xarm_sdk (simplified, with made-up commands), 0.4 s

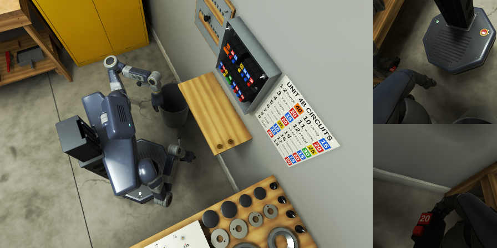R 344 -130 508, -15 9 -98, 87 -47 -17, 68, tips 14 5 125, 24 88 125, 6 88 125, -10 43 56, -22 42 51. L 306 256 724, 21 33 -92, 43 81 39, 96, tips 15 13 123, 24 -101 126, 6 -106 125, -10 -40 66, -22 -39 60. Base. Camera 141 -443 1989, 20 34 -92, 90 -44 3
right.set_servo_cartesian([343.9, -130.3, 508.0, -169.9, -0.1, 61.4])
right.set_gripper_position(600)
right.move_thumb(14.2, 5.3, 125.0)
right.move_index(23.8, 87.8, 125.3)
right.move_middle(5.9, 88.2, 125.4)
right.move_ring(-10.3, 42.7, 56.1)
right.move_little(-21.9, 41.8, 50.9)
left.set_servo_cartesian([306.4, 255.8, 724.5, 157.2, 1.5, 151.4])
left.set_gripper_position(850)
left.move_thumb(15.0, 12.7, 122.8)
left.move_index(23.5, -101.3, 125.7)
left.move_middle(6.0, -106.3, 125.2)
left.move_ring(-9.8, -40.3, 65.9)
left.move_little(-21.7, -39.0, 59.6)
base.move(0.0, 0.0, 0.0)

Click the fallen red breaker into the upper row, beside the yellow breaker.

right.set_servo_cartesian([344.4, -130.0, 545.6, -170.0, -0.2, 61.5])
right.set_gripper_position(468)
right.move_thumb(21.0, 71.1, 98.1)
right.move_index(20.9, 52.2, 118.7)
right.move_middle(5.2, 54.7, 116.2)
right.move_ring(-10.6, 42.2, 55.7)
right.move_little(-21.4, 41.7, 50.8)
left.set_servo_cartesian([305.9, 256.0, 761.4, 157.2, 1.5, 151.4])
left.move_thumb(14.9, 12.8, 123.1)
left.move_index(23.8, -105.5, 123.9)
left.move_middle(6.0, -106.4, 125.2)
left.move_ring(-9.9, -40.5, 66.1)
left.move_little(-21.5, -39.0, 59.7)
base.move(-0.2, 0.0, 0.0)
